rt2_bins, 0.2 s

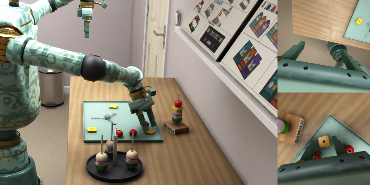R 598 -164 35, 35 -29 -89, -63 -78 0, 51. L 348 342 302, 0 0 -100, 0 -100 0, 110. Base. Camera 312 -1795 771, 13 93 -34, 99 -12 5

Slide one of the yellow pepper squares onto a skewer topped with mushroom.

0 128 128 120 128 128 128 137 128 128 128 128 128 128 0 128 128 128
